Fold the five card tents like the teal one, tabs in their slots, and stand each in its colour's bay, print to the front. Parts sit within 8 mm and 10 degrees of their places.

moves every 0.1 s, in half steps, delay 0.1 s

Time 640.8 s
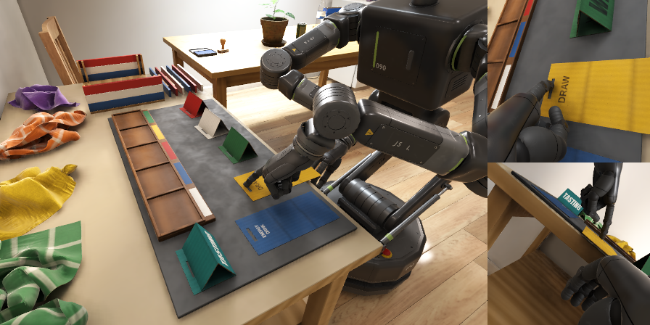C535 R551624400464588470433453443034t515522624i521571625m504572626r488572622l472574609e526568476 L526599361523597490588474460000t526417587i526362602m505460564r490462558l479462554e609566349

L515480481498526499500i500501501
L527486485498524499500i501494494
L530488487500524500500i501493493
L535496483500530500500
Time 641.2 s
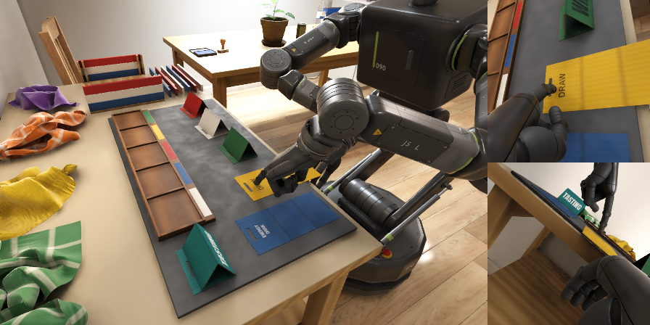C535 R551623400464588470433453443034t515522624i521571625m504572626r488572622l472574609e526568476 L530597358522597486581474448000t526417587i526358599m505460564r490462558l479462554e611564347

L537504479500534500500
L527506485500524500500
L512500495500510500500
hold
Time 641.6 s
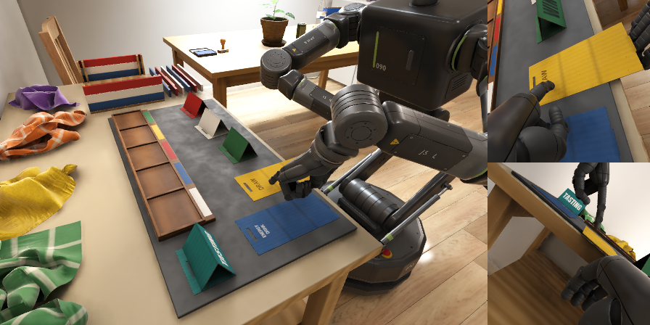C535 R551624400464588470433453443034t515522624i521571625m504572626r488572622l472574609e526568476 L535598354519597483572474435000t526417587i526357597m505460564r490462558l479462554e615564346

hold
hold
hold
hold
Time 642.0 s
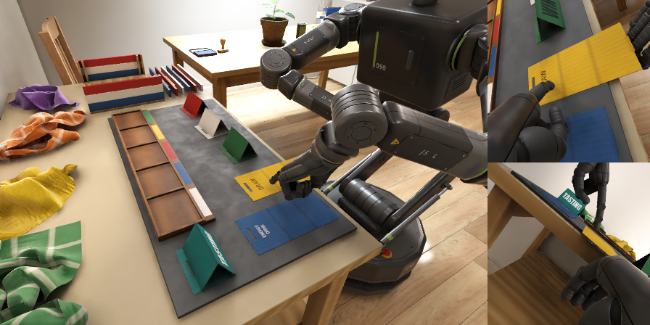C535 R551624400464588470433453443034t515522624i521571625m504572626r488572622l472574609e526568476 L534598354519597483572474435000t526417587i526357597m505460564r490462558l479462554e615564346

R502496501
hold
hold
hold
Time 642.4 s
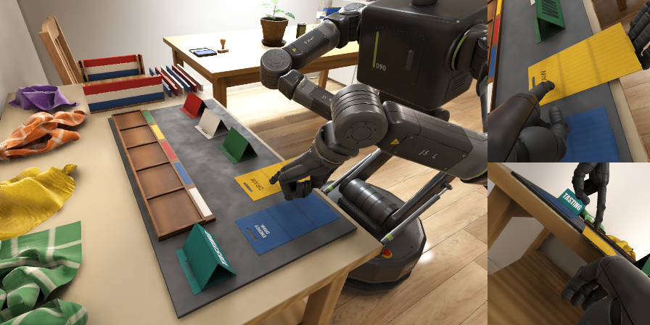C535 R552623400464588470433453443034t515522624i521571625m504572626r488572622l472574609e526568476 L534598354519597483572474435000t526417587i526357597m505460564r490462558l479462554e615564346

R503498499 L493496505500492500500
R505498496 L483494506500484500500
R505498496 L473492508500472500500e481490505
L467492509500466500500
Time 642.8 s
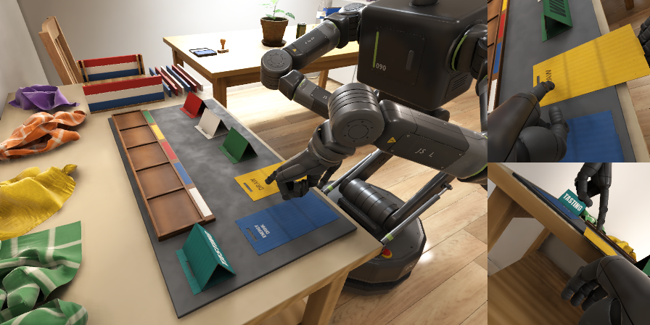C535 R552623399464588470433453443034t515522624i521571625m504572626r488572622l472574609e527569475 L532597355521597485578474443000t526417587i526357597m505460564r490462558l479462554e613564346

L465490510500464500500
L464490512500464500500
L467490509497466501500
L473494508497472501500
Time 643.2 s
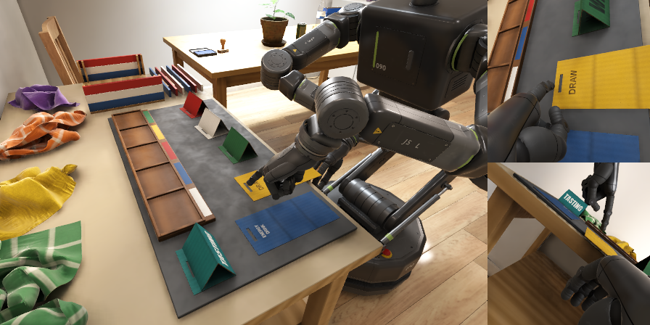C535 R552623399464588470433453443034t515522624i521571625m504572626r488572622l472574609e527569475 L524596357524597490590474465000t526417587i526357597m505460564r490462558l479462554e608562348

L481510505500482500500
L487526507
L493532508500500500500
L496526507
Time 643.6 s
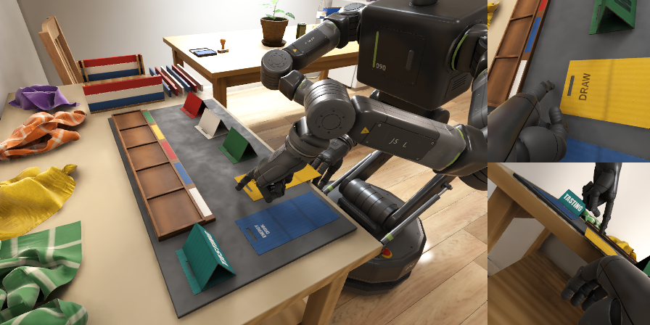C535 R552623399464588470433453443034t515522624i521571625m504572626r488572622l472574609e527569475 L522601358525597492592474470000t526417587i526357597m505460564r490462558l479462554e606564350

L502512508
L509504509
L518502512i502500500
L525502516i504501501
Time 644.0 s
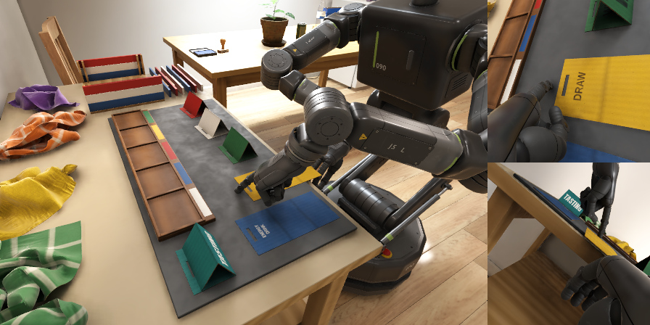C535 R552623399464588470433453443034t515522624i521571625m504572626r488572622l472574609e527569475 L523602359524597492592475470000t526417587i525355595m505460564r490462558l479462554e608565350

L531500519i506503502
L528496516i506504503
L513484501499514497500i505506505
L500472484498528499500i502506506
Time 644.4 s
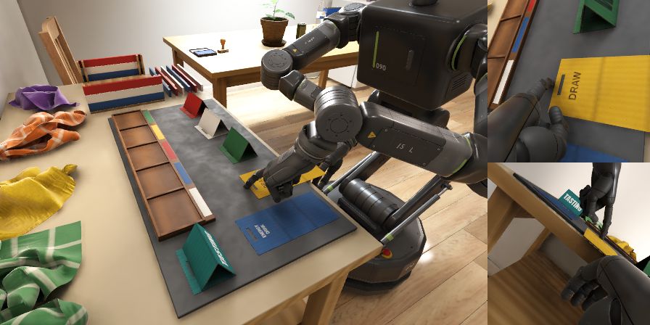C535 R552623399464588470433453443034t515522624i521571625m504572626r488572622l472574609e527569475 L527601361524597491591474468000t526417587i531357596m505460564r490462558l479462554e611566348

L512468475500538500500i497505507
L536474472500542500500i496499501
L550488473500542500500i496496497
L547500478500538500500i498496495
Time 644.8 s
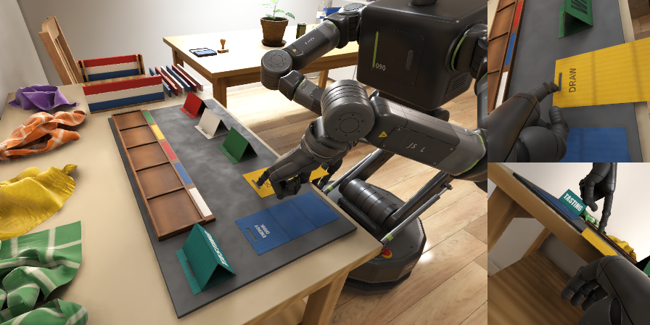C535 R552623399464588470433453443034t515522624i521571625m504572626r488572622l472574609e527569475 L533597355520597485577475442000t526417587i527359599m505460564r490462558l479462554e614564346

L529506489500524500500
L514502496
hold
hold
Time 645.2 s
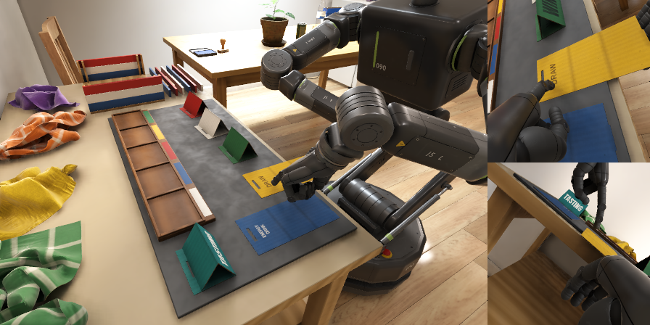C535 R552623399464588470433453443034t515522624i521571625m504572626r488572622l472574609e527569475 L536598353519597483573475436000t526417587i527357597m505460564r490462558l479462554e616564345

hold
R505498498 L492500493498514499500
R509498496 L484506487498528499500
R506496497 L480512487500534500500
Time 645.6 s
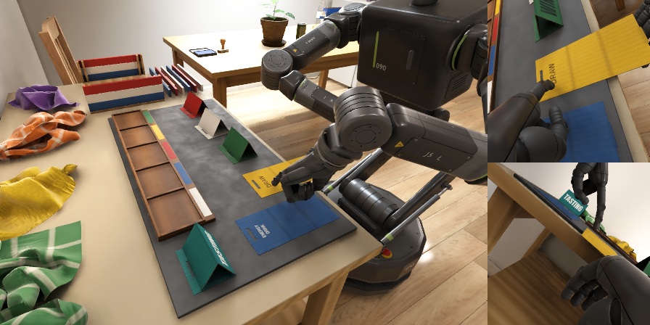C535 R553623399464588470433453443034t515522624i521571625m504572626r488572622l472574609e527569474 L534598352518597481567474431000t526417587i527357597m505460564r490462558l479462554e614563346

R498496499 L483518490500528500500
R494494499 L491520495500518500500
R490492497 L498520495
R493480496 L506520494
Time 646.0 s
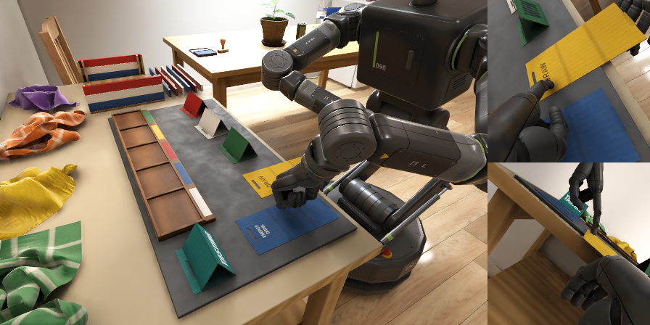C535 R552623398464588470433453443034t515522624i521571625m504572626r488572622l472574609e527568474 L532602350514597480557475422000t526417587i527355595m505460564r490462558l479462554e610564348

R494466499 L509524491i500504506
R496448500e487468499 Li500505507
R492434498e485460498 L505516498i500505508
R486420492500502500500e486454497 Li500512514
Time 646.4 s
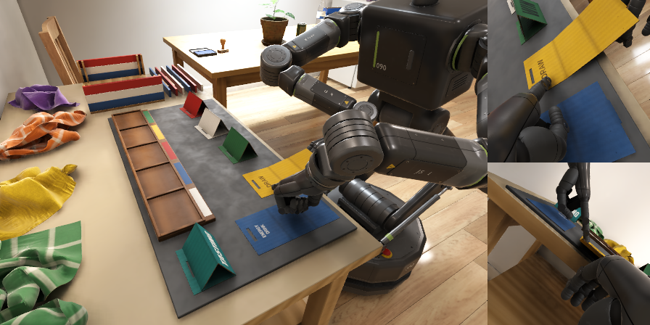C535 R551612397464588470433453443034t515522624i521571625m504571626r488572622l472574609e525563474 L532604349513598482557478421000t526417587i527351590m505460564r490462558l479462554e611565348

R477412487500506500500e488454498 Li500513515
R465408481500510500500e489450499 Li501510512
R456416473500510500500m500499499e489452499 Li501505506
R443426466500510500500e489456503 Li502500500
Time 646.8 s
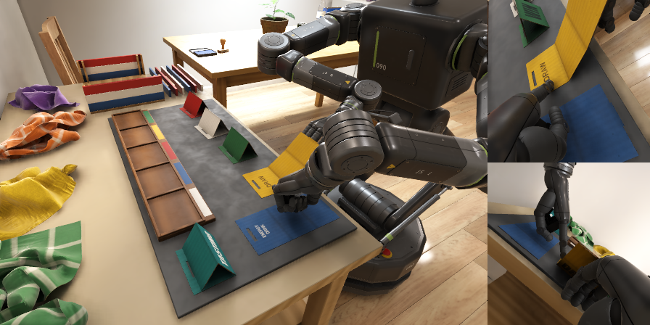C535 R545598394463588472430453446034t515522624i521571625m504571625r488572622l472574609e523554474 L532603349512598483557480421000t526417587i527355595m505460564r490462558l479462554e611565348

R434438463500508500500e491462504 Li502496494
R424448460497510501500m500501500e493468505 Li502495493
R420458458497510501500m500502500e495474502 Li502496493
R423470457500510500500m500503501e500482496 Le496494500
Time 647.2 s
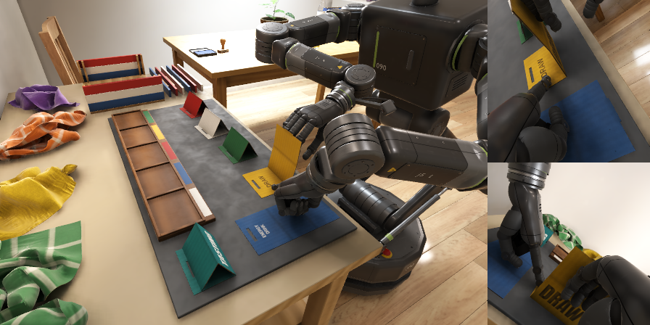C535 R529587385461588474426453451034t515522624i521571625m504571625r488572622l472574609e521548475 L533604348513598482558478421000t526417587i528348585m505460564r490462558l479462554e612565347

R428480460500508500500m500504501e504490493 Li500501501
R441494467500508500500m500503502e507498488 Li500504506
R448504474498508499500m500501501e508504486 Li499506510
R463514480503508495500m500498501 L503506504i499508511
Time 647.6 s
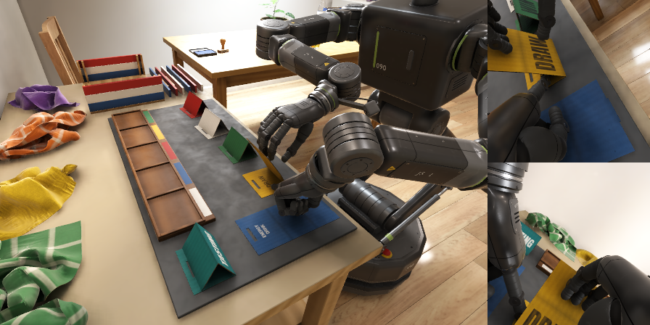C535 R518586379460589477424454455035t515522624i521571625m504574626r488572622l472574609e522546473 L532604348513597482557478421000t526417587i528350587m505460564r490462558l479462554e612564347

R472518484507508488500m500496500 Li499509512
R483520489511506481500m500495499 Li499512515
R489518496512504475500m500496498
R494518499514500471500 Li499512515
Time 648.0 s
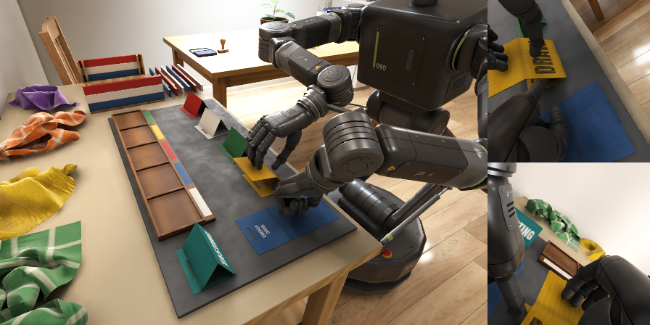C535 R514590376470594484417466456033t515522624i521571625m504569625r488572622l472574609e524548471 L532604349512598482557478421000t526417587i527351589m505460564r490462558l479462554e612564347

R496516500517500469500m500500498 Li499512515
R497512501518500467500m499503499 Li500513515
R499504502517500469500m499506500e508492486
R506500506513500473500m500507502
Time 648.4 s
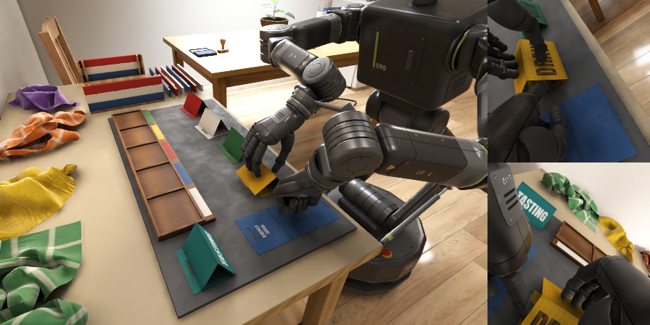C535 R515593377491599496412490453034t515522624i521571625m503571624r488572622l472574609e525548469 L532604349512598483557479421000t526417587i527352591m505460564r490462558l479462554e612564347

R516496509509500480500m500505503 Li500513515
R524498514504500493500m501500501
R526500515499500502500m500496500
R513508510499500502500 Li499512514
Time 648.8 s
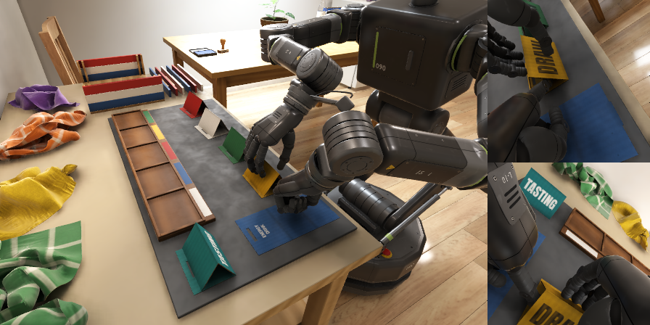C535 R519593379497600499412497453036t515522624i521573626m504574626r488572622l472574609e525547469 L532603349512598483557479421000t526417587i528353592m505460564r490462558l479462554e612564347

R496516500503500495500i500498500 Li499511513
R482522492510500483500i500495499m501495499r500499500 Li499510512
R477520487513500477500i500493499m501494499 Li499509511
R482510492508500486500i499493499m501493499 Li499508510
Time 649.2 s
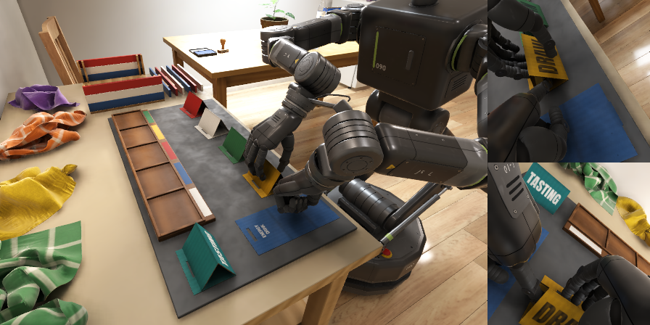C535 R516596377508600504412509453033t515521624i521569625m504569625r488572622l472574609e527549467 L532603349512598483557479421000t526417587i527352592m505460564r490462558l479462554e612564347

R490500497498500503500 Li499507508
R497492501492500514500t500504501i500500501m500498501 Li499506507
R501488503491500516500t500507500i500504501m499503501e491492511
R503490504t501511500i501505501m499505501e496490507 Li500511513
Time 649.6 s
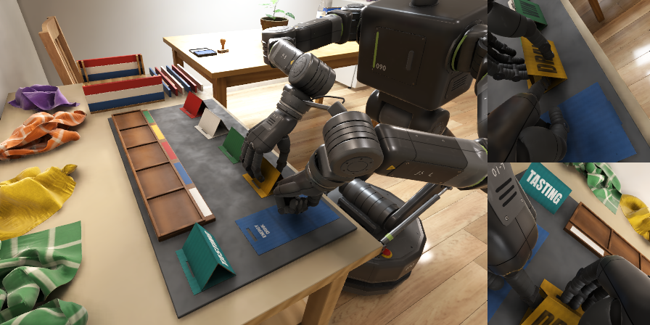C535 R516595377501600501412501453033t514520625i521569626m504568625r488571622l472574609e526548467 L532604349512598482557478421000t526417587i527351589m505460564r490462558l479462554e612564347

R501492503t502513499 Li500512515
R498484503t502513498 L503508502497498498500
R498474503499500502500t502511497 L503508504502498501500i501513515
R502452505494500510500t502508496 L501510503507500504500i501513515
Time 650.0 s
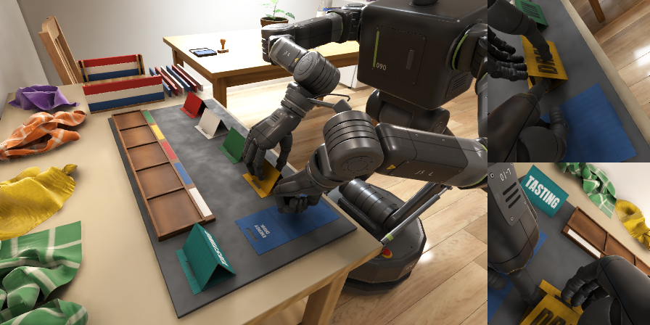C535 R516592377500600500412500453027t516529624i521571626m504571626r488571622l472574609e526546468 L532604350510598486558482421000t526417587i527354594m505460564r490462558l479462554e612565347

R508438507491500516500t501502496 L501508503509500505500i501513514
R508450507492500514500t500493499
R505476503t499491502 Li499507507
R501496503 Li498502502
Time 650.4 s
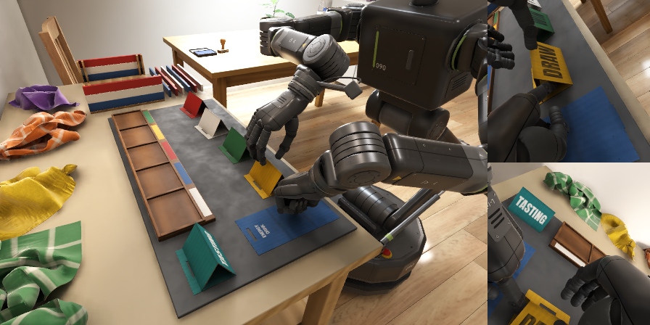C535 R517584378492600496412491453032t516525623i521571626m504571626r488571622l472574609e525543469 L532604350507599490558488420000t526417587i528359600m505460564r490462558l479462554e614566347

Rt499496502 Li497499497
Li496497496
L501504503497498498500i495497495
R506494506499500502500 L501500503
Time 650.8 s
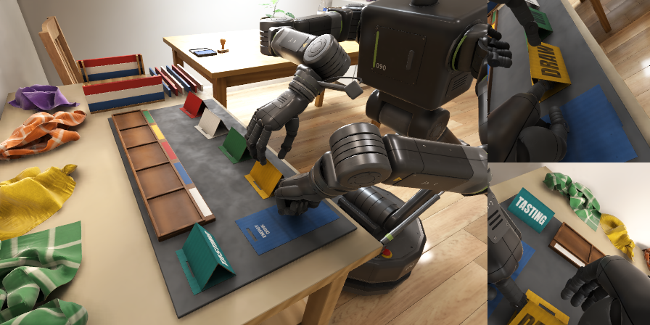C535 R517585377492600496412491453034t515522624i521571626m504571626r488571622l472574609e525543469 L532605350508599490558487420000t526417587i525355594m505460564r490462558l479462554e614566347

R529478518493500512500 L502494501499498502500i498500500
R555464533486500524500e490482513 L505486498503500504500i501503505
R582472546483500531500e491486511 L514480487i504505507
R596494553483500531500e500498500 L523478476i503502503
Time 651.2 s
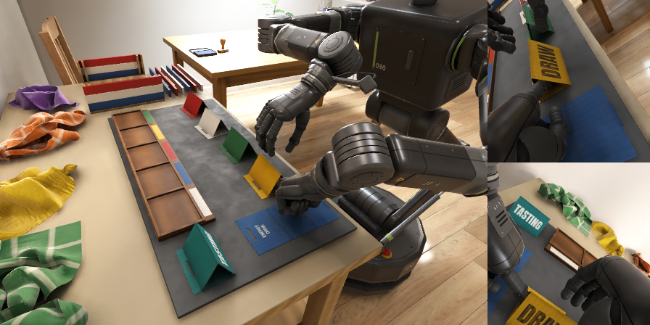C535 R525580382479597489414476454034t515522624i521571626m504571626r488571622l472574609e523540472 L533603349506599491559489420000t526417587i525357597m505460564r490462558l479462554e615566346

R601524554483500530500e510518485 L531472460496500495500
R599544553483500530500e519546474 L531468453489498491500
R594564552487500523500e526588473 L503468458485490490500i500499499
R584572547492500514500e530616483 L465476472488482489500
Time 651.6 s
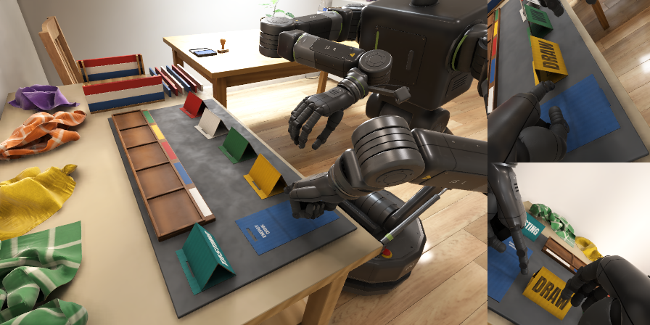C535 R544587392461590479421456458034t515522624i521571626m504571626r488571622l472574609e526548468 L537598340510598486560482422000t526417587i527357597m505460564r490462558l479462554e616562344

R558564535497492505500e524604502 L434478486491474491500
R539554524501484503500e510580519 L426482493492468493500
R528546520500476500500e498558533 L433486506493466496500
R531548519500474500500 L444490519495464497500
